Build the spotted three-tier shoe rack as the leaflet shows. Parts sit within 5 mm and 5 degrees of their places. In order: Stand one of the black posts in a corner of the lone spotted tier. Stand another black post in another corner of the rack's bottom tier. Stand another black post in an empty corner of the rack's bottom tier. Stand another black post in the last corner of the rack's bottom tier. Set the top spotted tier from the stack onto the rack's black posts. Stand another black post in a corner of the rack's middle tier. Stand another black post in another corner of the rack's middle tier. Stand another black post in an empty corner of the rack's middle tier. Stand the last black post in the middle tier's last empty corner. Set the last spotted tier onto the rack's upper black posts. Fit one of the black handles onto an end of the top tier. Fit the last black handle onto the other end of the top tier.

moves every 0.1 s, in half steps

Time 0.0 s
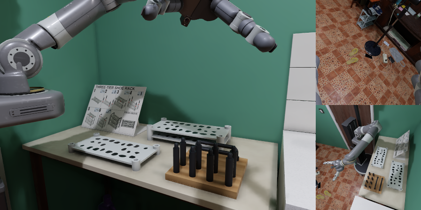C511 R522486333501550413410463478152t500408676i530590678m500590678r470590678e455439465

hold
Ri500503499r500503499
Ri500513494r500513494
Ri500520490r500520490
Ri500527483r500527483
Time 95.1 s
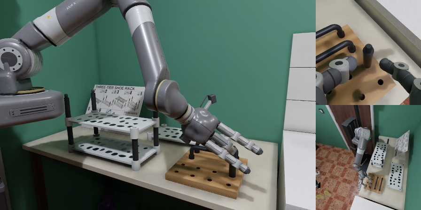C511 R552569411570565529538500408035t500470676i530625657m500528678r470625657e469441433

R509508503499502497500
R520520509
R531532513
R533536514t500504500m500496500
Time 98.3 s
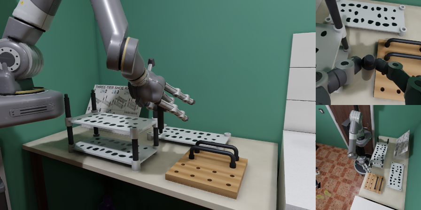C511 R499540434530564570592499461016t500479675i530608671m500518677r470594676e438413422

R411464523501466503500
R420472520499472502500
R434482519499478502500
R453494513501482503500
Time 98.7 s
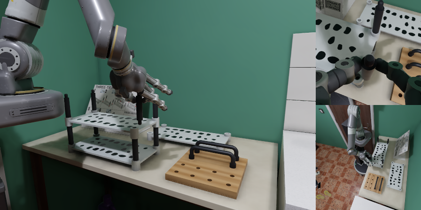C511 R481534439515565575598499481016t500479675i530608671m500518677r470594676e426407421

R472502507502488501500
R486504503
hold
hold
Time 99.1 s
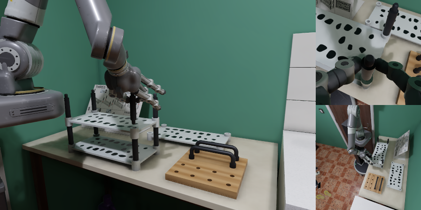C511 R477534440511564576599499486016t500479675i530608671m500518677r470594676e426407420

hold
hold
hold
R502508501
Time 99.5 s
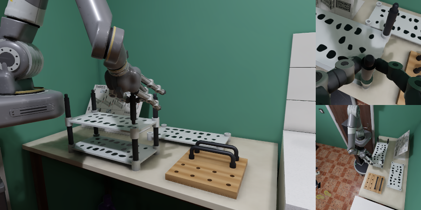C511 R477534440511564576599500486016t500479675i530608671m500518677r470594676e426407420

R502520501498500499500
R502526501
R500526500
R500524500
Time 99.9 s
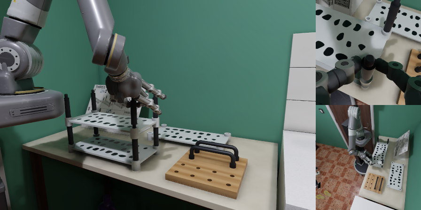C511 R477539440511565575599499486016t500479675i530608671m500518677r470594676e431409421

R500520500t500513496m500480492
R500512500t500504499m500493498
R500504500t500499500m500501500
R500502500t500498500m500502500
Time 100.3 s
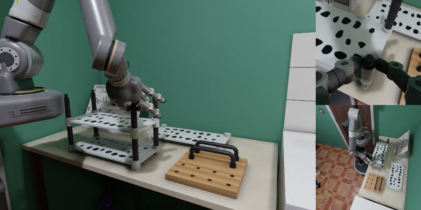C511 R477542440511565575599499486018t500478675i530608671m500520677r470594676e435411421

Rt500497500m500503500
Rt500496500m500503500
Rt500493500i500508494m500506500r500514493
Rt500495500i500507495m500506500r500517491
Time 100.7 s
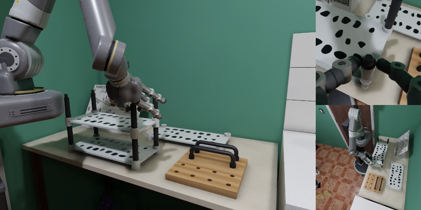C511 R477542441511565575599499486027t500473675i530609670m500524677r470597675e435411421

Ri500513490r500517490
R499496497t500498501m500502501r500516489
R498488489i500506495m500501501r500513490
R498478482i500505495r500510492
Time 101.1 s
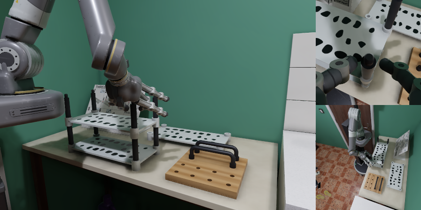C511 R477541439511565575599499486035t500470676i530620661m500528678r470619662e434410421

R498466482498496499500i500505496
R498458493494492498500
R505454517491486497500
R512458538489480496500t500495500m500505500
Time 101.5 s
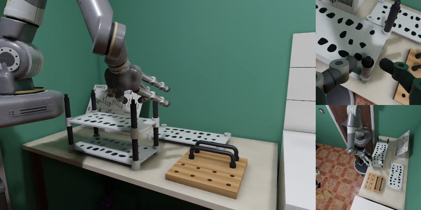C511 R477532439508568573600497492035t500469676i530625657m500528678r470624657e423406421

R521470554484474496500t500486500m500514500
R530486560480472495500t500479500m500521500
R537502558481470493500t500474500m500525500
R542514555481470493500t500472500m500527500
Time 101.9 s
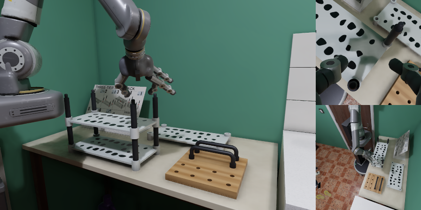C511 R483529451496577564599494514074t500451677i530625657m500549679r470624657e420405425

R546524550482472491500t500470499m500527499
R550532545482472491500t500471499m500527499
R555540543482474491500t500474499m500519500
R559548542481474489500t500485501m500515500
